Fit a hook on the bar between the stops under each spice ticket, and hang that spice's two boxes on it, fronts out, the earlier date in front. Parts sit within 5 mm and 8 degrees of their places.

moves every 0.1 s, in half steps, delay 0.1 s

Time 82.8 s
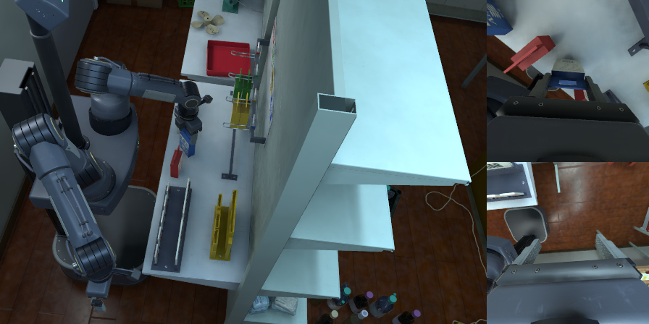C556 R441804339500600500493500400110e401723403 L486834491500600500560500420067e418742471

hold
hold
hold
L498494502
L498480502
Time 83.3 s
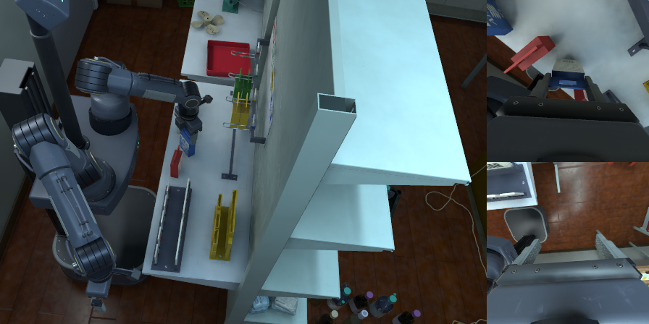C556 R441804339500600500493500400110e401723403 L486834491500600500560500420065e418742471

L500458500498504500500
L503430495498510500500
L512408482500526500500e479478524
L525396466500546500500e492476527
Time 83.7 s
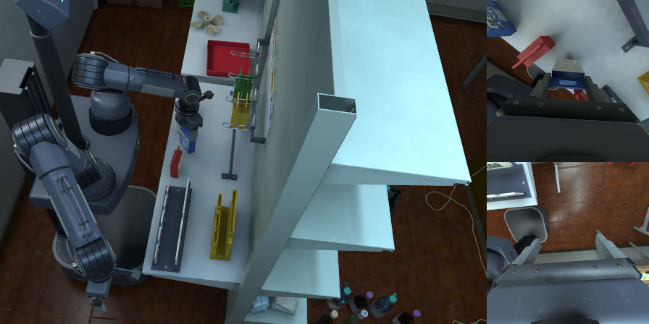C556 R441804339500600500493500400110e401723403 L486828490500600499558500419065e415739474

L543394452500562500500e515474534
L558402447500568500500e540480533
L569418451500564500500e561492523
L576438460500550500500e573502511
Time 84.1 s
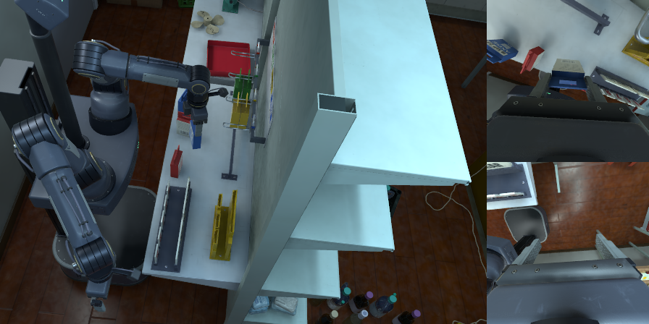C556 R441804339500600500493500400110e401723403 L495804480500600500520500402065e417734481

L568460475500530500500
L549480488498514500500
L529492496
hold
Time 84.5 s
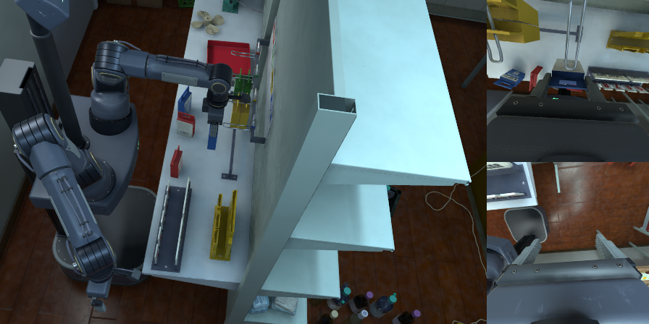C556 R442804339500600500493500400110e401723403 L509794474499600500494500400065e431735482

L502500502500500498500
hold
hold
L508498502
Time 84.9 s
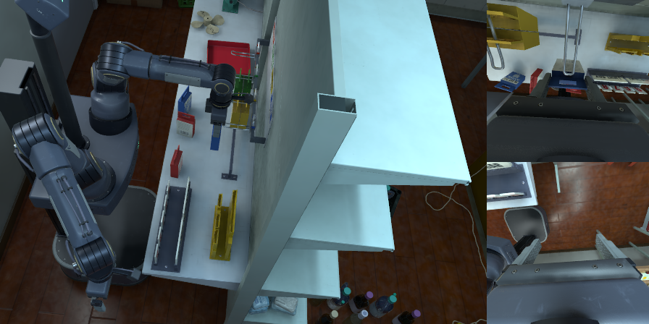C556 R441804339500600500493500400110e401723403 L511794474500600500494500400065e433735482

L518496502
L531498500
L541500500
L551502500
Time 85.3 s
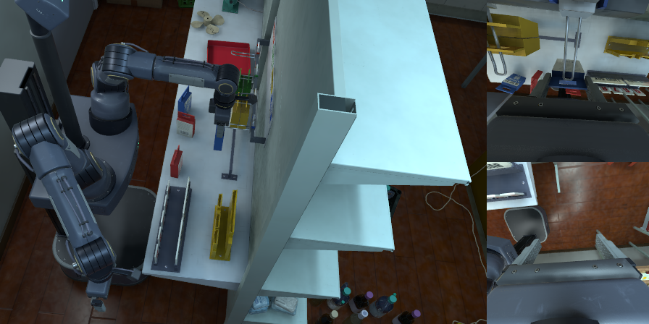C556 R441804339500600500493500400110e401723403 L513794474500600500494500400065e437737482

L553504499
L556504497e561534500
L553504499e559536502
L543504501
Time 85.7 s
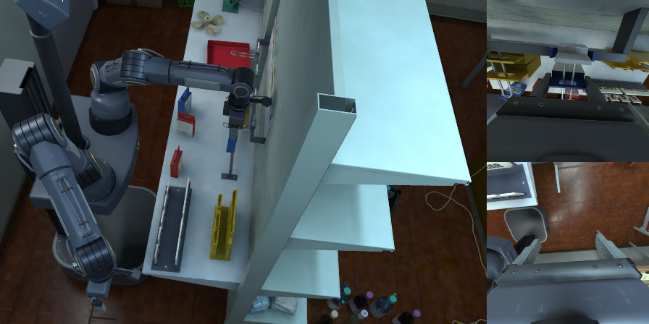C556 R441804339500600500493500400110e401723403 L526795473500600500494500400065e449742483

L526502501
hold
L502498502
hold
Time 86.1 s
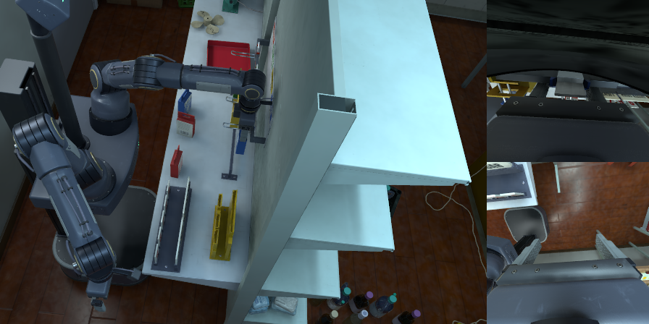C556 R441804339500600500493500400110e401723403 L533796473500600500494500400065e456746484

hold
L498500502500500500515
hold
hold
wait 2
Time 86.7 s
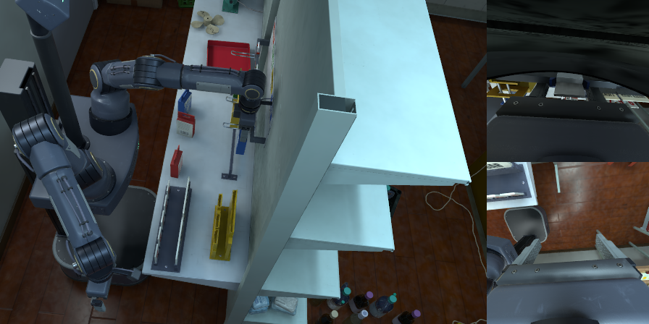C556 R441804339500600500493500400110e401723403 L533796473500600500494500400072e456747484

hold
L495496503
L487492503
L473484505
L448476506500496500500
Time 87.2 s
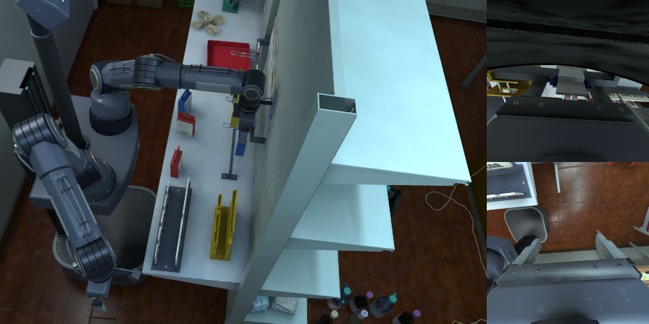C556 R441804339500600500493500400110e401723403 L532795473500600500494500400080e455746484

L423472507500486500500
L400482512500464500500e399460483
L388496520500442500500e386468479
L395510534500426500500e393480482
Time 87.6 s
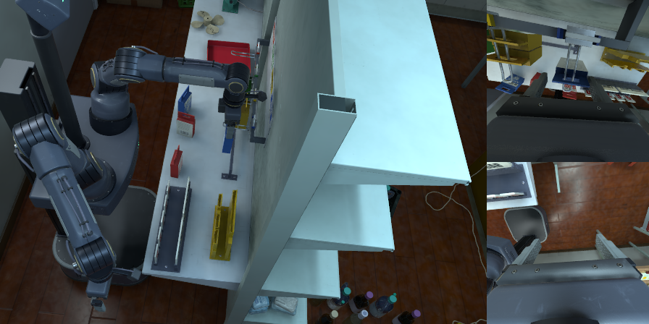C556 R441804339500600500493500400110e401723403 L518791474500600500506500400080e440738482

L412522549500418500500e415494485
L430528561500414502500e437504481
L447532567500416502500e460512477
L460536574502416500500e477518475
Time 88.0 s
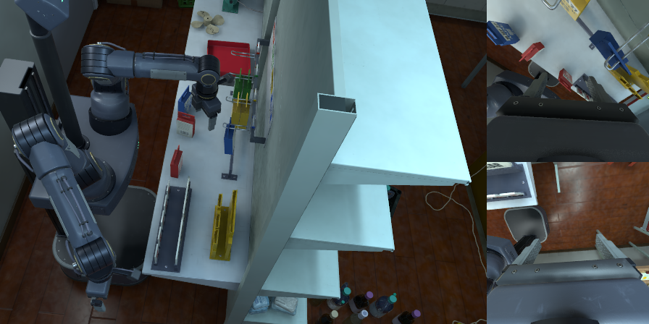C556 R441804339500600500493500400110e401723403 L498795483500600499560499420080e420736479

L468538575502418500500e493522472
L473540580500416502500e506524471
L476538579500416500500
L475538581500416500500
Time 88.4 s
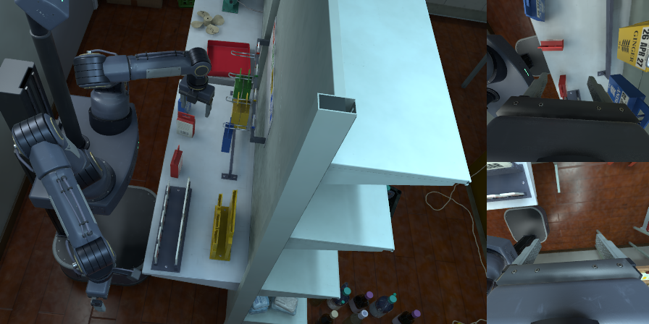C556 R441804339500600500493500400110e401723403 L492802496500600500593500463080e418740473

L477538581500418500500
L477538583500418500500e547528479
L477536581502418502500
L477536581502418502500
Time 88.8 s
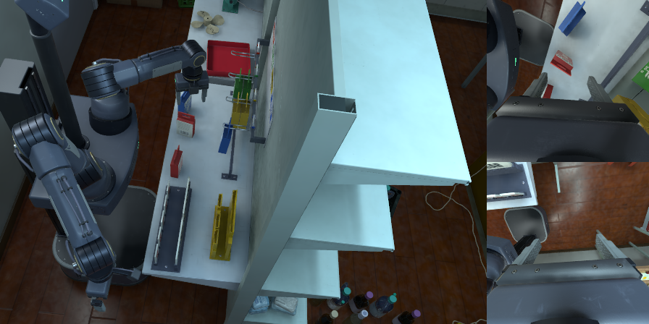C556 R441804339500600500493500400110e401723403 L487811514500600499597500526080e425745469

L479536581500420500500
L481532574500428500500
L482526566500436500500
L486518546502456500500e546520505
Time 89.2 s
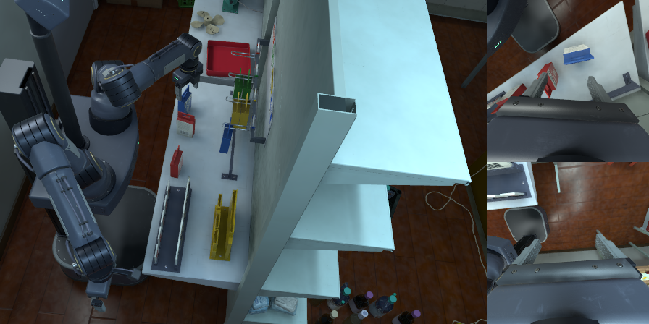C556 R441804339500600500493500400110e401722403 L482819532500600499560501580080e439749469

L492510529502474500500
L495504513500488500500
L497500505
hold
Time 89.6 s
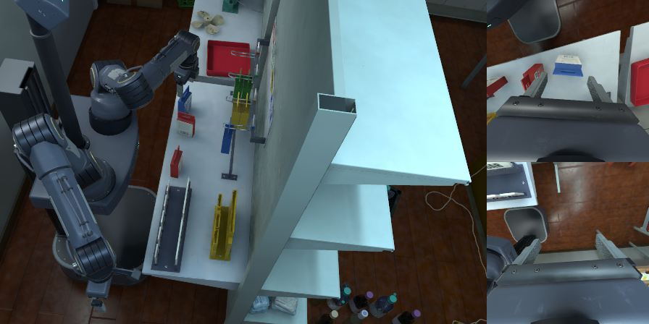C556 R441804339500600500493500400110e401722403 L480822539500600499539501592080e446752470

hold
hold
L498510502500500500497
L498522502500500500496
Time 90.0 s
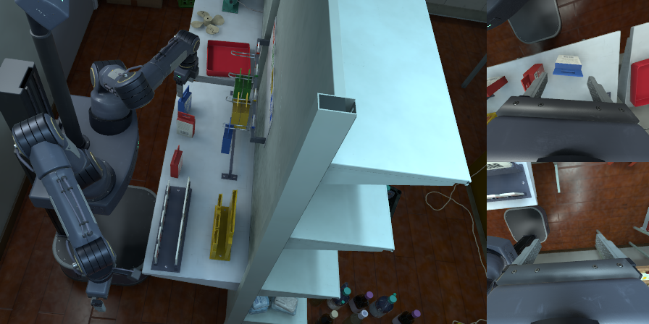C556 R441804339500600500493500400110e401722403 L480822539500600499539501592080e446752470

L495540503
L495550503
L496544501
L496530501500500498497
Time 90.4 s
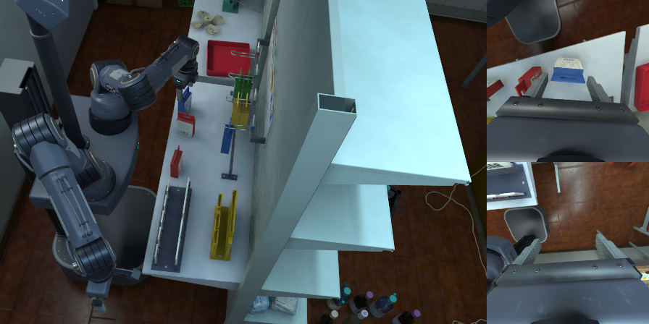C556 R441804339500600500493500400110e401722403 L480830539499600499539501592076e449754470

hold
L498502502500500500497
L498500502
L498500502500500500497
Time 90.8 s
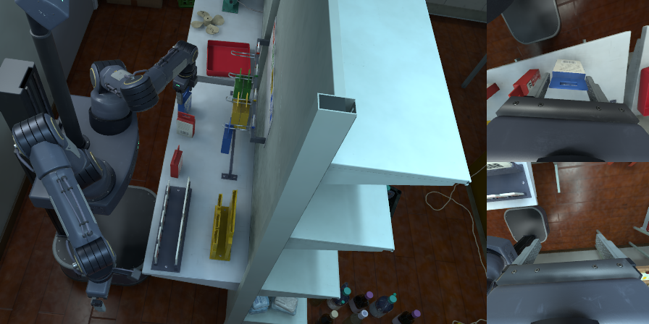C556 R441804339500600500493500400110e401722403 L480834539500600500539500592070e450755470

hold
L497498504500500500497
hold
L500500502
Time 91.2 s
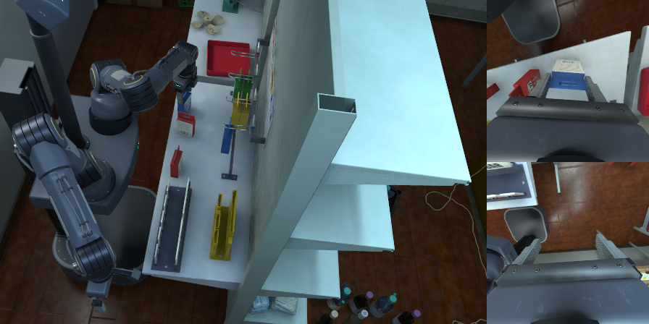C556 R441804339500600500493500400110e401722403 L479834539500600500539500592065e449755470

L500500502
hold
hold
L498498502
L498488502
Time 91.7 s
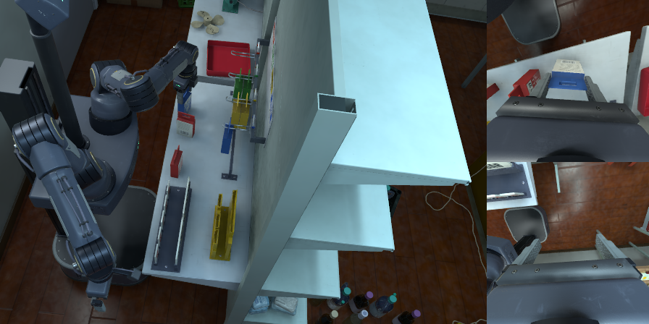C556 R441804339500600500493500400110e401722403 L480834539500600500539500592065e450755470

L498472502500502500500
L498446500500510500500e476486497
L497420495500520498500e460476498
L493410482500544500500e436462501
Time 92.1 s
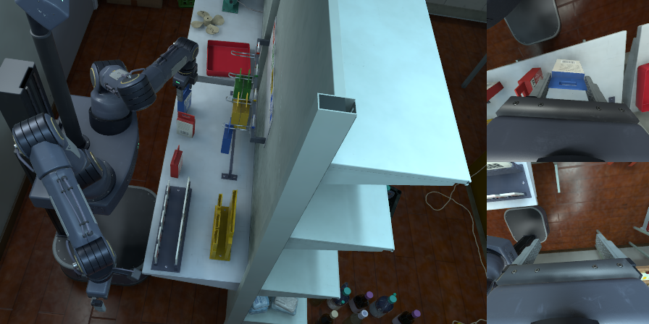C556 R441804339500600500493500400110e401723403 L480828539500600500542500591065e447753470

L492406470500570500500e419452508
L496416458500582500500
L500428451500586500500
L503446445500584502500
